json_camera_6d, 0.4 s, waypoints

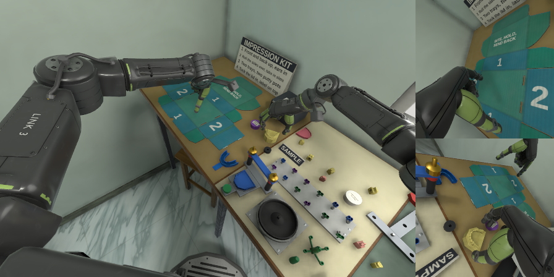R 247 -37 684, 2 64 77, -91 -31 27, 63, tips 15 8 124, 24 85 126, 6 86 126, -10 40 66, -21 39 59. L -28 -152 715, -24 56 79, -22 76 -61, 71, tips 15 12 123, 16 -105 124, 6 -43 74, -10 -40 66, -22 -40 59. Base. Camera 561, 0 -64 -77
{"right": {"position": [0.247, -0.037, 0.684], "rotation": [-0.413, 0.707, -0.575, -0.911, -0.308, 0.275], "gripper": 0.063, "thumb": [0.015, 0.008, 0.124], "index": [0.024, 0.085, 0.126], "middle": [0.006, 0.086, 0.126], "ring": [-0.010, 0.040, 0.066], "little": [-0.021, 0.039, 0.059]}, "left": {"position": [-0.028, -0.152, 0.715], "rotation": [0.945, 0.322, 0.058, -0.223, 0.764, -0.605], "gripper": 0.071, "thumb": [0.015, 0.012, 0.123], "index": [0.016, -0.105, 0.124], "middle": [0.006, -0.043, 0.074], "ring": [-0.010, -0.040, 0.066], "little": [-0.022, -0.040, 0.059]}, "base": [0.000, 0.000, 0.000]}

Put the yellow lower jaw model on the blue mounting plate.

{"right": {"position": [0.247, -0.016, 0.710], "rotation": [-0.405, 0.704, -0.584, -0.914, -0.312, 0.257], "gripper": 0.062, "thumb": [0.015, 0.007, 0.124], "index": [0.024, 0.086, 0.126], "middle": [0.006, 0.086, 0.126], "ring": [-0.010, 0.040, 0.066], "little": [-0.021, 0.039, 0.059]}, "left": {"position": [-0.028, -0.152, 0.715], "rotation": [0.945, 0.322, 0.058, -0.223, 0.764, -0.606], "gripper": 0.071, "thumb": [0.015, 0.012, 0.123], "index": [0.016, -0.105, 0.124], "middle": [0.006, -0.043, 0.075], "ring": [-0.010, -0.040, 0.065], "little": [-0.021, -0.040, 0.059]}, "base": [0.000, 0.000, 0.000]}
